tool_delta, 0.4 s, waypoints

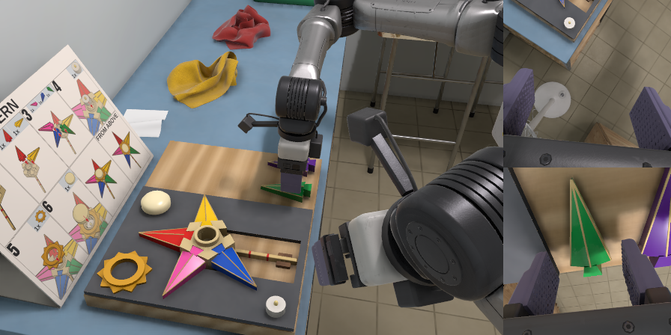R 82 632 752, 0 100 0, 21 0 98, 62. L 118 364 315, -12 82 56, 98 0 22, 94. Base. Camera 713, 0 63 77, 100 0 0

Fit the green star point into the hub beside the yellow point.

R499499533500500498496 L500500500 B500500500
